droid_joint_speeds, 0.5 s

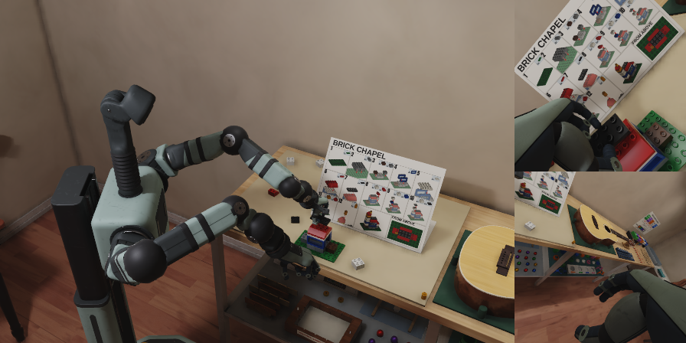R joints 157 45 45 103 62 -17 -40, 513 -271 333, -1 0 -100, 100 8 -1, 45, tips 12 10 104, 19 68 105, 5 68 105, -8 34 55. L joints 118 -2 36 69 67 -12 34, 624 172 134, 7 -4 -100, -53 -85 0, 17, tips 14 -19 91, 14 -58 91, 5 -38 53, -8 -36 47. Torso joints 699. Base. Camera 427 -1229 1335, -1 81 -58, 100 -1 -2

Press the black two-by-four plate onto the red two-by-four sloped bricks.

[0.00, 0.00, 0.00, 0.00, 0.00, 0.00, 0.00, 0.44, 0.000, 0.000, 0.000, 0.000, 0.000, 0.000, 0.000, 0.000, 0.000, 0.000, 0.000, 0.000, 0.00, 0.13, 0.05, 0.22, -0.11, 0.24, 0.20, 0.98, 0.000, 0.000, 0.000, 0.000, 0.000, 0.000, 0.000, 0.000, 0.000, 0.000, 0.000, 0.000, 0.000, 0.000, 0.000, 0.000]
